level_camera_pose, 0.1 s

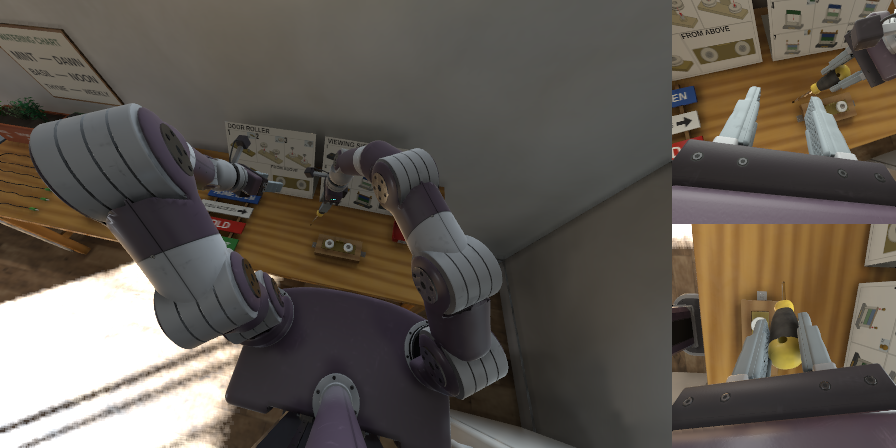R -42 651 475, -33 94 5, 0 -5 100, 31. L -194 508 452, 39 75 54, 81 1 -59, 50. Base. Camera 884, 0 86 52, 100 0 0
R490663369467594505500495600031 L451627363539575554581501441050 B500500500

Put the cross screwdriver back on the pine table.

R482665376455589510509494599021
